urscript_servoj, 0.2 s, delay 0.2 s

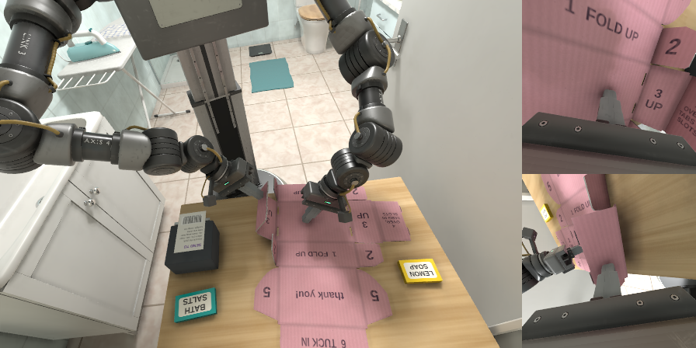R joints 69 25 -117 107 -15 -30 -9, 446 -18 102, 26 56 -78, -33 -71 -62, 0. L joints 49 16 -66 54 -65 -9 -93, 526 91 16, -8 -46 -88, -38 -81 45, 0. Torso joints 868. Base. Camera 835 -93 645, -63 15 -76, 36 92 -12
servoj([1.1986, 0.4400, -2.0443, 1.8604, -0.2662, -0.5223, -0.1619]) # right
rq_move(255) # right
servoj([0.8577, 0.2731, -1.1497, 0.9345, -1.1414, -0.1611, -1.6198]) # left
rq_move(255) # left
set_torso([0.868])
set_base([0.000, 0.000, 0.0000])

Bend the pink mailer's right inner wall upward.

servoj([1.3773, 0.4454, -2.0207, 2.0029, -0.4945, -0.5188, 0.0914]) # right
rq_move(254) # right
servoj([0.8523, 0.2669, -1.1537, 0.9201, -1.1312, -0.1558, -1.6296]) # left
rq_move(254) # left
set_torso([0.867])
set_base([0.000, 0.000, -0.0002])
